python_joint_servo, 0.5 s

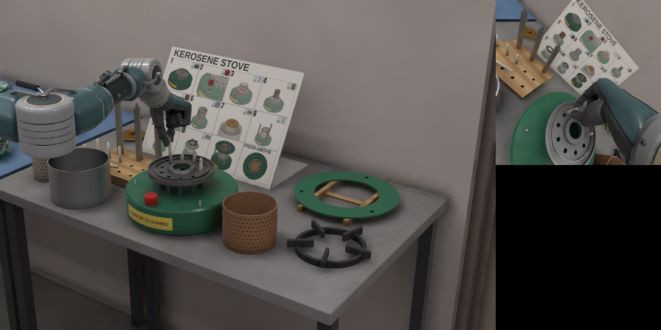R joints 53 89 -53 106 83 -48 7, 513 -404 167, 8 -1 -100, 98 19 8, 0, tips 16 37 125, 16 56 126, 7 44 66, -10 42 59, -22 41 54. Torso joints 617. Base. Camera -741 -1520 840, 75 53 -40, 58 -81 1
arm.servo_j([0.921, 1.557, -0.927, 1.842, 1.455, -0.846, 0.118])
arm.gripper.move(0.000)
arm.move_thumb(0.016, 0.037, 0.125)
arm.move_index(0.016, 0.056, 0.126)
arm.move_middle(0.007, 0.044, 0.066)
arm.move_ring(-0.010, 0.042, 0.059)
arm.move_little(-0.022, 0.041, 0.054)
torso.move(0.617)
base.move(0.000, 0.000, 0.000)

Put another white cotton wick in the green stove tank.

arm.servo_j([0.914, 1.557, -0.930, 1.840, 1.452, -0.834, 0.119])
arm.move_thumb(0.016, 0.044, 0.122)
arm.move_index(0.017, 0.050, 0.124)
arm.move_ring(-0.010, 0.042, 0.058)
arm.move_little(-0.021, 0.041, 0.054)
